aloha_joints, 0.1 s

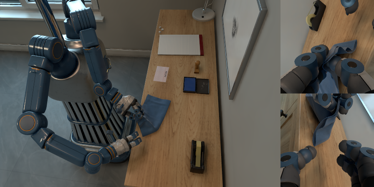R joints 96 97 81 78 -37 62 -61, 433 -404 866, 59 75 -30, 63 -19 76, 36, tips 0 -30 116, 15 28 117, -15 29 117. L joints -59 85 -7 91 50 -47 13, 445 -295 902, 81 -31 -50, -58 -39 -71, 0, tips 0 7 115, 17 -7 119, -17 -7 119. Torso joints 255. Camera 632 -872 1811, -17 60 -78, 98 17 -9
[-1.031, 1.476, -0.120, 1.584, 0.871, -0.816, 0.225, 0.00, 0.000, 0.007, 0.115, 0.017, -0.007, 0.119, -0.017, -0.007, 0.119, 1.682, 1.697, 1.410, 1.355, -0.642, 1.081, -1.072, 0.31, 0.000, -0.030, 0.116, 0.015, 0.028, 0.117, -0.015, 0.029, 0.117, 0.255]

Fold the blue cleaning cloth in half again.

[-1.027, 1.477, -0.122, 1.581, 0.867, -0.814, 0.226, 0.00, 0.000, -0.001, 0.109, 0.015, 0.000, 0.116, -0.015, 0.000, 0.115, 1.727, 1.749, 1.407, 1.396, -0.627, 1.026, -0.988, 0.31, 0.000, -0.030, 0.116, 0.015, 0.029, 0.117, -0.015, 0.029, 0.117, 0.257]
